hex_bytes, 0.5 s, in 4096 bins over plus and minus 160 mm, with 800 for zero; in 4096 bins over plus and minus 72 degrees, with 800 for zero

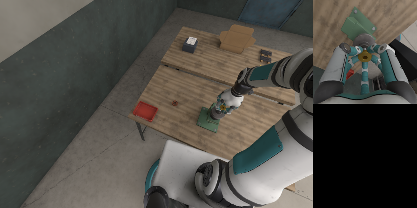R 383 661 356, 0 100 -1, -64 0 -77, 29, tips 0 -22 146, 22 -7 146, 13 18 147, -14 19 146, -22 -7 146. Camera 924, 0 87 50, 100 0 0

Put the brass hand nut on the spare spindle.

7FA7F68C9800800800E818008008008008008008008008007FD7F27F6800800800
